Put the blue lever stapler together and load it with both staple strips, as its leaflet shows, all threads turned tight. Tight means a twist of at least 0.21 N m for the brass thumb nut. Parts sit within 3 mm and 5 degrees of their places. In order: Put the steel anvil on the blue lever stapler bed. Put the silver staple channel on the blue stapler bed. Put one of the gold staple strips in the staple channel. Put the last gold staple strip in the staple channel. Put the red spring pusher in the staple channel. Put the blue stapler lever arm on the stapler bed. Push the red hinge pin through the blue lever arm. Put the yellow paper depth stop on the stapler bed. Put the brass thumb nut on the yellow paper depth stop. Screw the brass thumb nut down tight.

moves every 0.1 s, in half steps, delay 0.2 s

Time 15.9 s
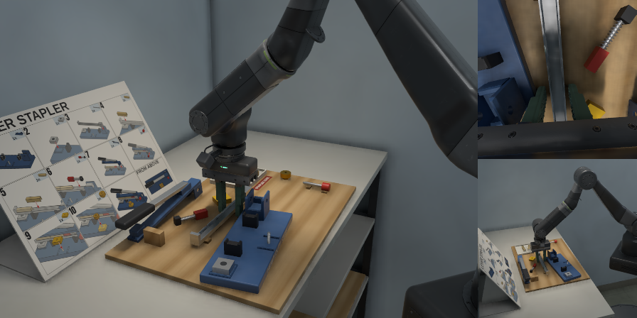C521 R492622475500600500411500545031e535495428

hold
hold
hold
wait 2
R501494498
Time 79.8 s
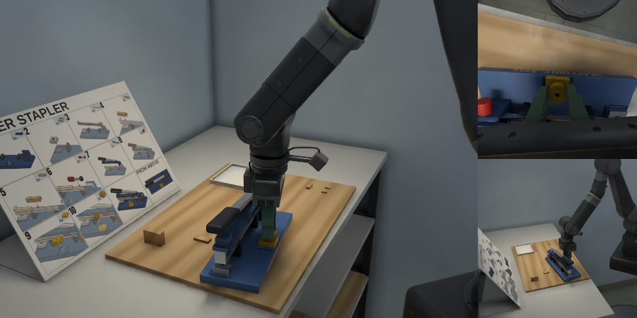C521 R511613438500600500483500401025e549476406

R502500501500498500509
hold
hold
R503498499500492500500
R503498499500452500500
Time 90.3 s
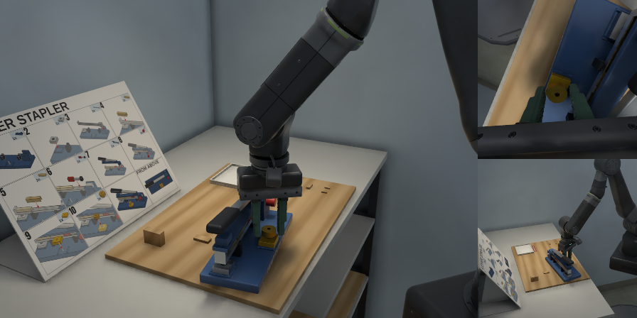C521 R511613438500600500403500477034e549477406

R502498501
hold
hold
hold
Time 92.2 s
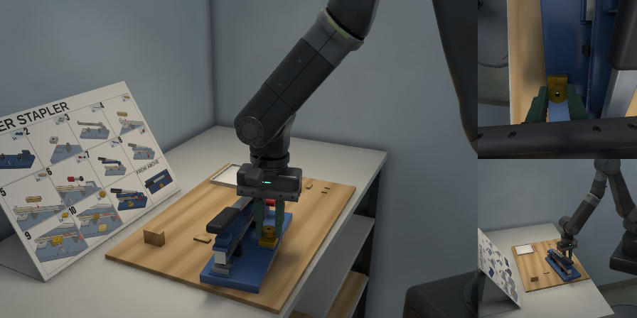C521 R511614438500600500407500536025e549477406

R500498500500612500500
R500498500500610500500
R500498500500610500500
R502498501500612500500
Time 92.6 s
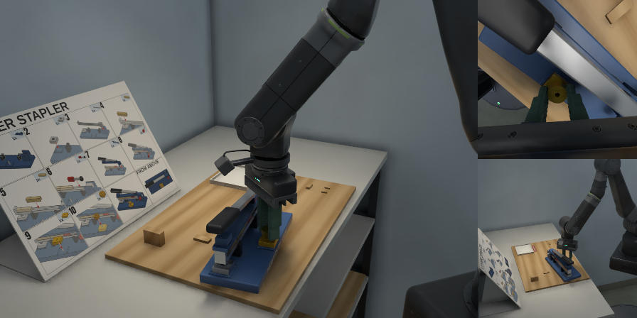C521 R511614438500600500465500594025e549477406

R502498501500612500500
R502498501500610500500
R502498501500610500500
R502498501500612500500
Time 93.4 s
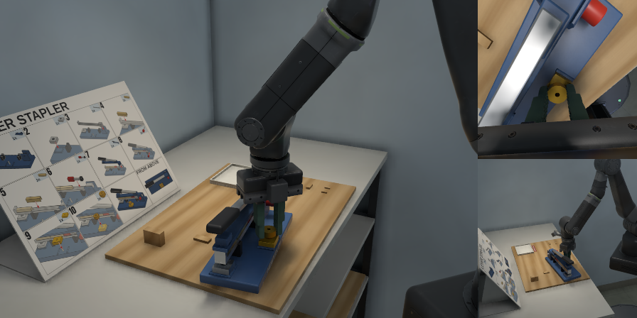C521 R511614438500600500597500524025e549477406

R502498501500612500500
R502498501500610500500
R502500501500610500500
R502500501500612500500
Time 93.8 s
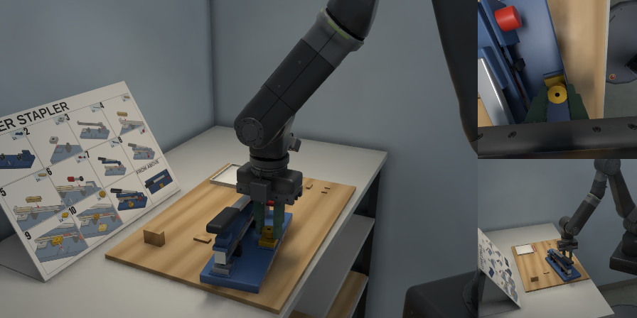C521 R511614438500600500582500443025e549477406

R502500501500612500500
R502500501500610500500
R502500501500586500500
R502500501500542500500
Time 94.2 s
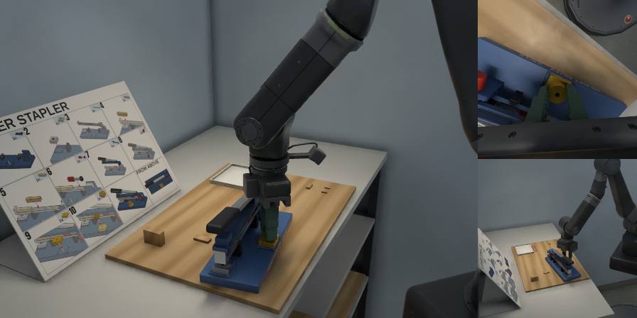C521 R511614438500600500512500401025e548477406

hold
hold
R502498501500500500510
R502498501500500500509
hold
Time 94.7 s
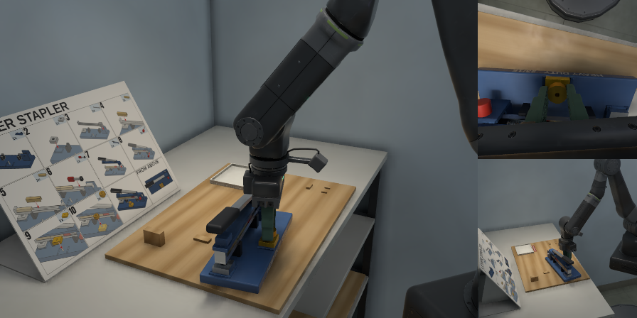C521 R511614438500600500483500401025e548477406

hold
R503500499500492500500
R503500499500452500500
R503500499500410500500
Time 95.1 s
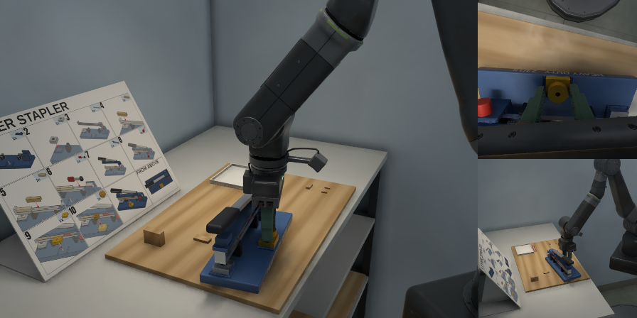C521 R511614438500600500484500401034e548477406

R503498499500392500500
R503498499500390500500
R503498499500390500500
R502498501500390500500
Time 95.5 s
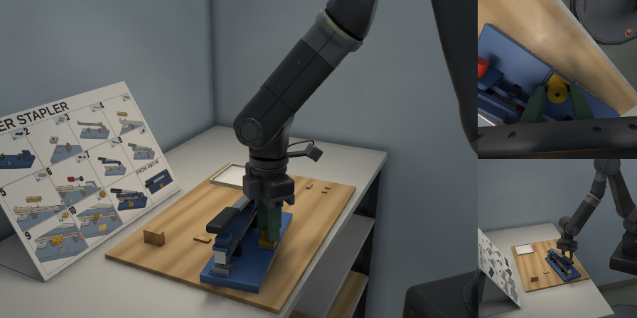C521 R511614438501600500548500412034e548477406

R502498501500388500500
R502500501500388500500
R503500499500390500500
R503498499498390499500
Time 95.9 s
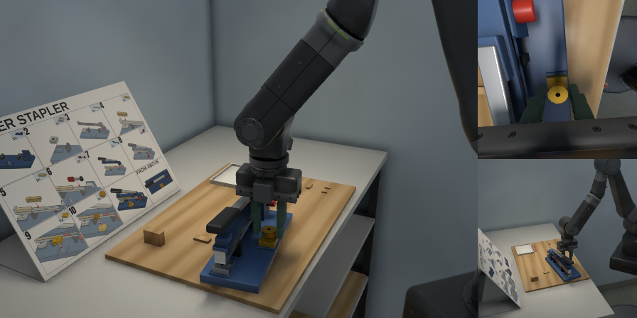C521 R511614438500600501598500478034e548477406

R502498501498388499500
R502500501500388500500
R503500499500390500500
R503498499500390500500
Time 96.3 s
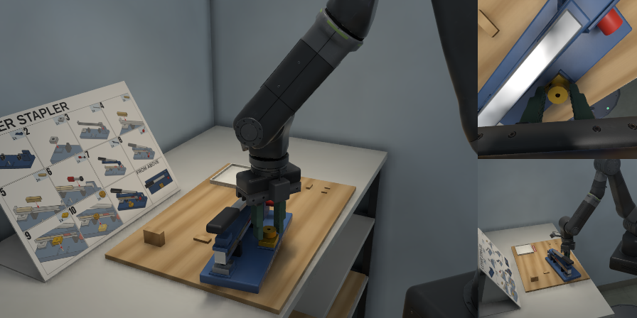C521 R511614438500600500581500558034e548477406

R502498501499390502500
R502498501499388502500
R503498499500388500500
R503498499500390500500
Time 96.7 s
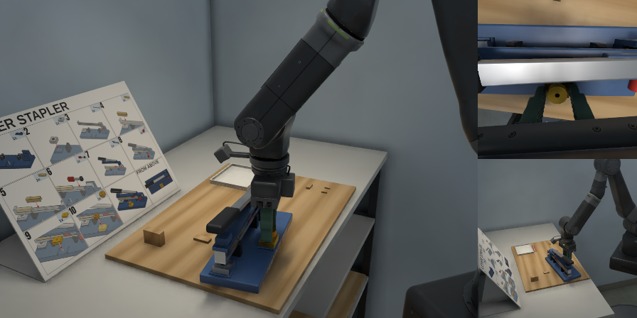C521 R511614438500600500511500599034e548477406

R503500499500390500500
R502500501500388500500
R502498501500388500500
R503498499500390500500
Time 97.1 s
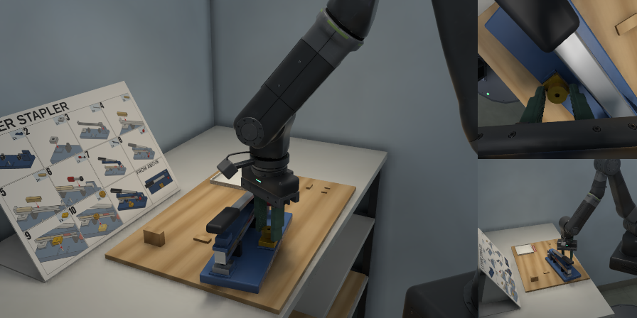C521 R511614438500600500432500574034e548477406

R503498499500390500500
R503500499499390502500
R502500501499388502500
R504498501500396500500
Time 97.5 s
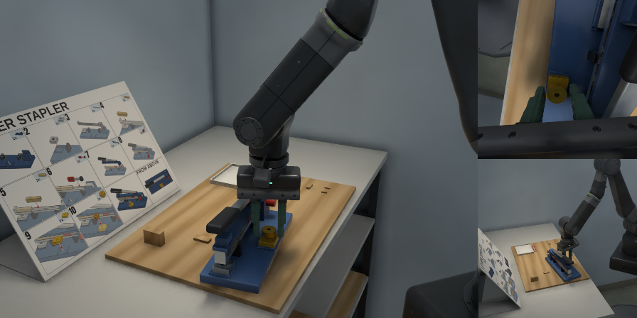C521 R511614438500600500400500498034e548477406

R503498499502436501500
hold
hold
R502498501500500500500
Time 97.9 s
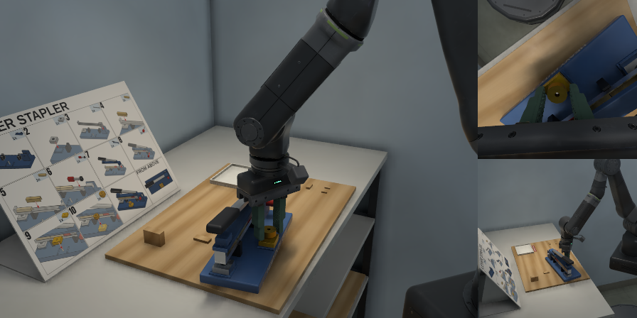C521 R511614438500600500419500442034e548477406

hold
R502498501500500500481
hold
hold
R503500499
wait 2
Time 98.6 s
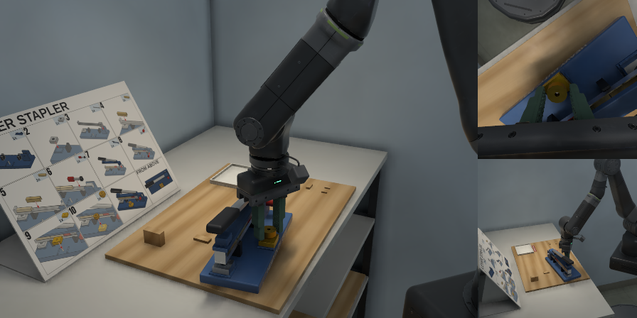C521 R511614438500600500419500442026e548477406

R503500499499508502500
R503500499499548502500
R503500499500588500500
R503500499500606500500
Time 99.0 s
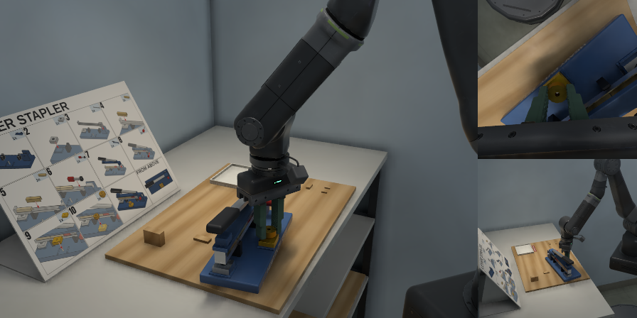C521 R511614438500600500415500448025e549477406

R503500499500610500500
R503500499500612500500
R501500498500612500500
R501500498500610500500
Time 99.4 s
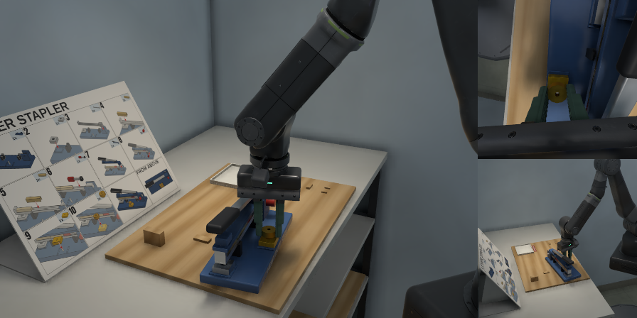C521 R511614438500600500403500525025e549477406

R501500498500610500500
R500500500500610500500
R500500500500610500500
R500500500500612500500
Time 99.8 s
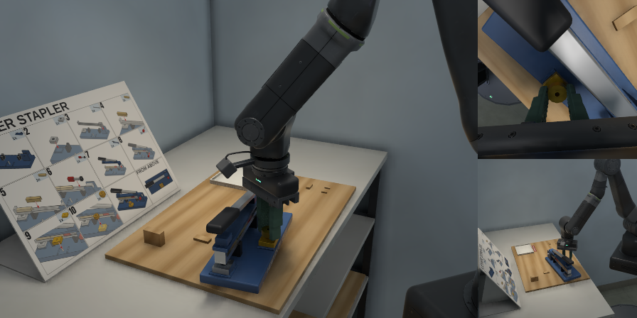C521 R511614438500600500454500589025e549477406

R500500500500612500500
R500500500500610500500
R500500500500610500500
R500500500500612500500
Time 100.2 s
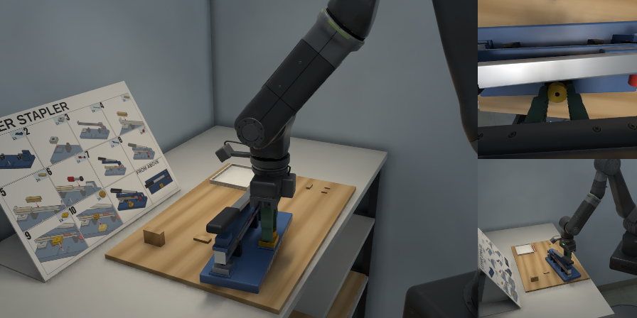C521 R511614438500600500536500593025e548477406

R500500500500612500500
R501500503500610500500
R501500503500610500500
R501500503500612500500
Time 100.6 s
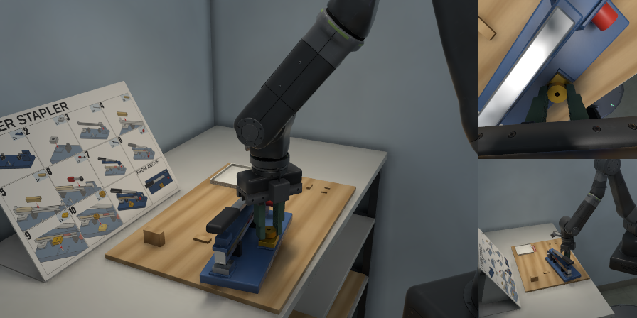C521 R511614438500600500594500535025e548477406

R502500501500612500500
R502500501500610500500
R502500501500610500500
R502500501500610500500
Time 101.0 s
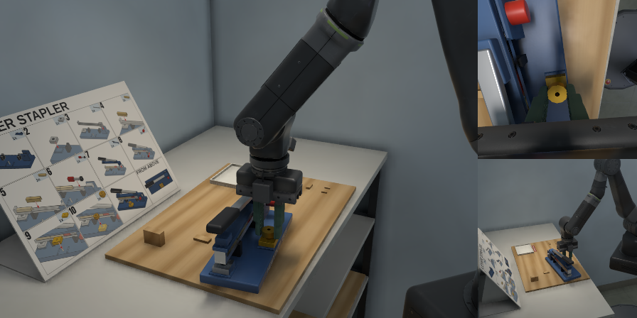C521 R511614438500600500588500453025e548477406

R504500501500612500500
R504500501501612498500
R504500501501602498500
R502500501500564500500
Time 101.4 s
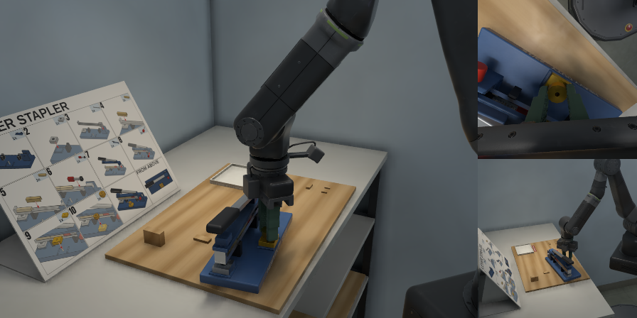C521 R511614438500600500523500403025e548477406

hold
hold
R503500499500500500500
hold
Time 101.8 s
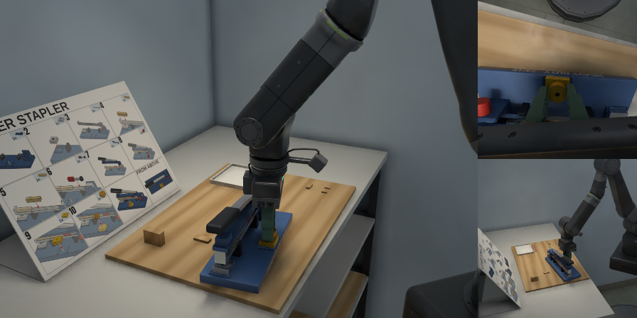C521 R511614438500600500484500401025e548477406

hold
R504500500500500500510
R504500500500500500509
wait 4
R500500500500492500500
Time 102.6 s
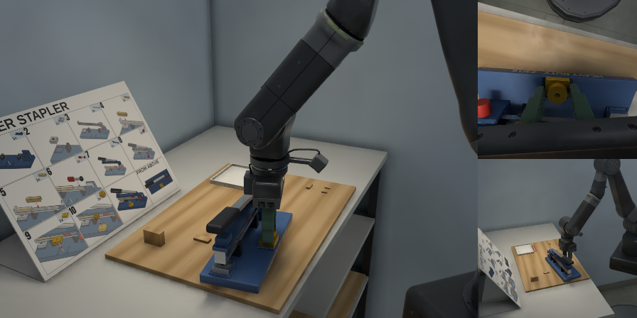C521 R511614438500600500484500401035e548477406

R500498500500452500500
R502498501500408500500
R503498499500390500500
R503500499500386500500
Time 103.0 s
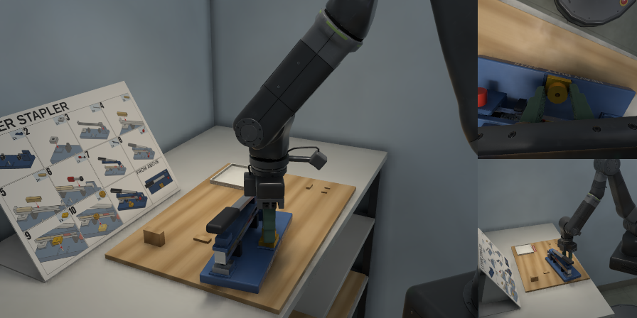C521 R511614438500600500510500400034e548477406

R502500501500384500500
R502498501500386500500
R503498499500386500500
R503498499500386500500
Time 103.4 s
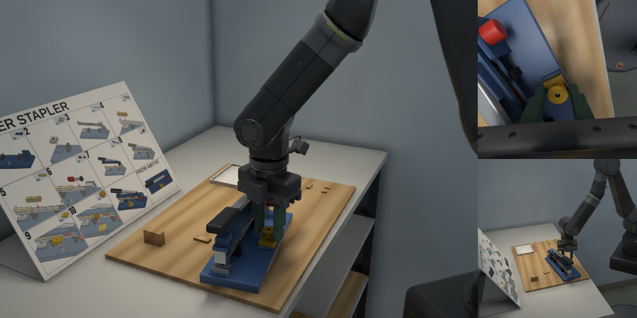C521 R511614438501600500582500443034e548477406

R502498501500386500500
R502498501500386500500
R502500501498384499500
R503500499498384499500
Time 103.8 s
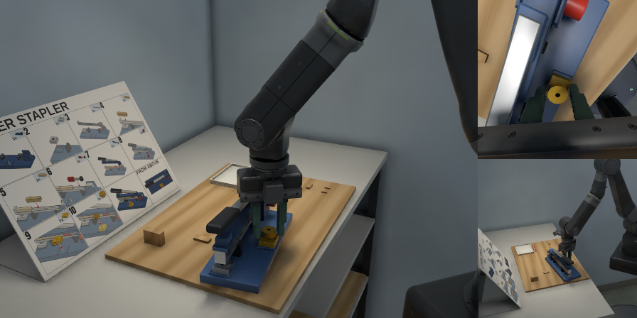C521 R511614438500600501596500526034e548477406

R503500499500386500500
R503498499500386500500
R502498501500386500500
R502498501499386502500
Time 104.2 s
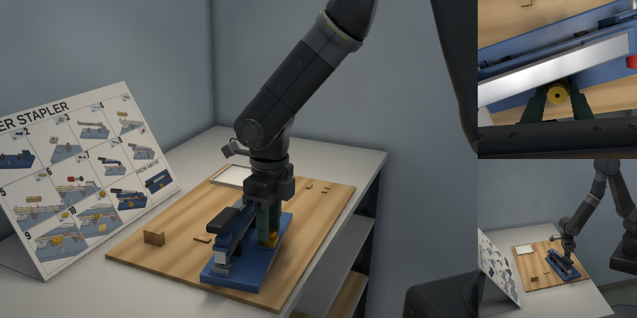C521 R511614438500600500542500591034e548477406

R503498499499386502500
R503498499500394500500
R503500499500434500500
R502500501500476500500
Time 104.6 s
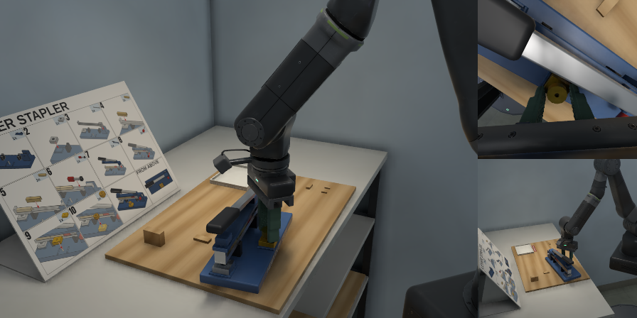C521 R511614438500600500458500591034e548477406

hold
hold
R503498499500502500481
hold
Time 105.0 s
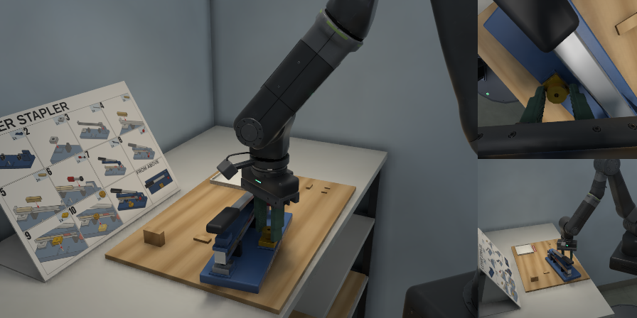C521 R511614438500600500441500581034e548477406

hold
hold
hold
hold
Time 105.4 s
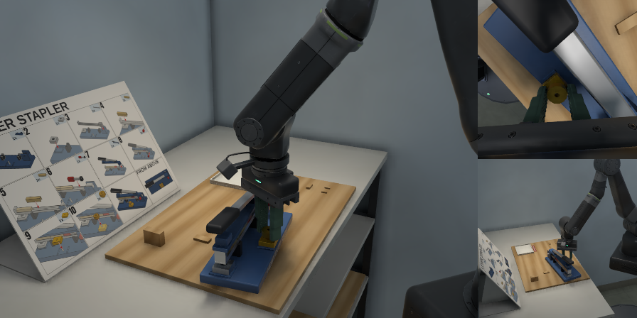C521 R511614438500600500441500581025e548477406

R502500501502506501500
R502500501502544501500
R502500501500586500500
R502500501500604500500
R502500501500608500500
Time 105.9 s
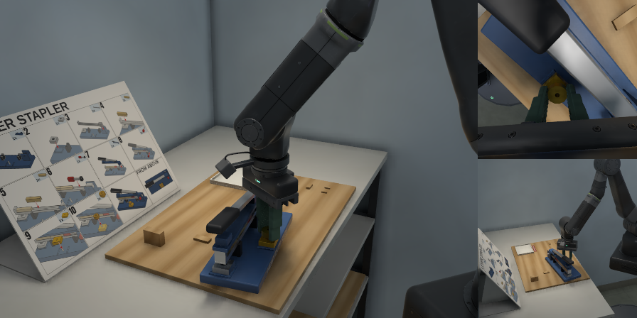C521 R511614438500600500453500588025e548477406

R502500501500608500500
R502500501500608500500
R502500501500608500500
R502500501500608500500
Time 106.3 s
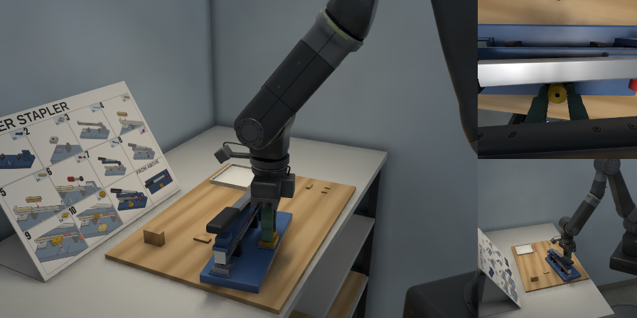C521 R511614438500600500532500595025e548477406

R502500501500608500500
R502500501500608500500
R502500501500608500500
R502500501500608500500
